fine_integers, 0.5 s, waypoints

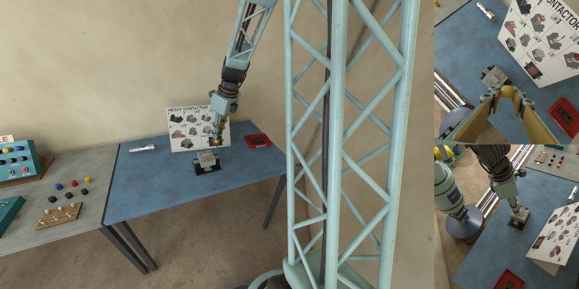R 740 -70 244, 21 12 -97, 55 -83 2, 32. Base. Head -20 38. Camera 61 180 725, 74 -27 -61, -34 -94 0
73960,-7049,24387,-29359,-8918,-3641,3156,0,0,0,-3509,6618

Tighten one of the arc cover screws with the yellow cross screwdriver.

74592,-7067,24387,-23713,-18189,-2964,3,-4,39,2,-3516,6619
